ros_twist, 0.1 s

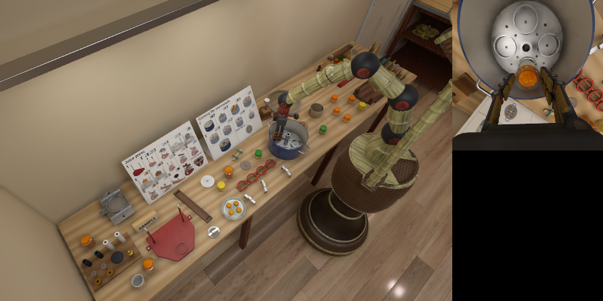R 541 234 111, 0 0 -100, -66 75 0, 62. Base. Camera -10 1190 1435, 42 -40 -82, -69 -73 0

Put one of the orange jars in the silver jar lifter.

twist: {linear: {x: 0.000, y: 0.001, z: -0.008}, angular: {x: 0.00, y: 0.00, z: 0.00}}
gripper: {position: 0.052}
cmd_vel: {linear: {x: 0.000, y: 0.000}, angular: {z: 0.00}}
